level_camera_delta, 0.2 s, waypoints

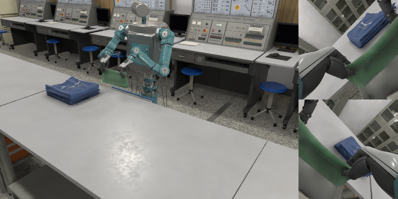R -377 681 2021, -7 99 -12, -52 -13 -85, 2, tips 15 31 125, 21 49 125, 3 48 126. L -211 682 1900, -9 99 -10, 65 14 74, 2, tips 16 -33 126, 22 -51 126, 1 -50 125. Base. Camera 1598, 0 42 91, 100 0 0

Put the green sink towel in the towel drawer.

R503508508502500498498t505539483i497476487m502487493 L503507507502500498498t504460481i497525487m503512494 B500500500
